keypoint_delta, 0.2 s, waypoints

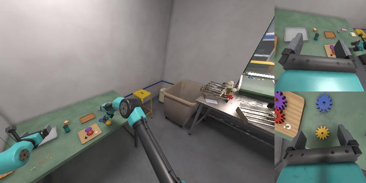R -317 691 710, -48 87 14, 28 0 96, 94. L -598 472 373, -39 21 90, 90 -10 42, 94. Camera 769, 0 47 88, 100 0 0

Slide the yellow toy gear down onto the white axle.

R500517501505499517495499482 L500500500
